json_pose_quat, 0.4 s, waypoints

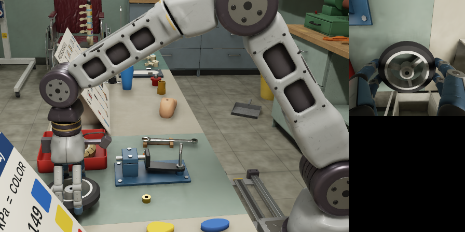R 882 -116 49, 0 0 -100, 1 100 0, 112, tips 19 -64 148, 18 64 147, -18 64 147, -18 -63 147. Camera 805 630 551, -18 -90 -39, -98 18 4
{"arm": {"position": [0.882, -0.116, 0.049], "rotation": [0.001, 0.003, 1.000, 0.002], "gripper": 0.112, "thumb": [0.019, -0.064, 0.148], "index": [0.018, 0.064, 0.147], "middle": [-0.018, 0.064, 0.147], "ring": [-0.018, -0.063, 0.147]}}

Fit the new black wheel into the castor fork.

{"arm": {"position": [0.861, -0.124, 0.125], "gripper": 0.097, "thumb": [0.019, -0.033, 0.149], "index": [0.018, 0.015, 0.145], "middle": [-0.018, 0.016, 0.147], "ring": [-0.018, -0.015, 0.146]}}
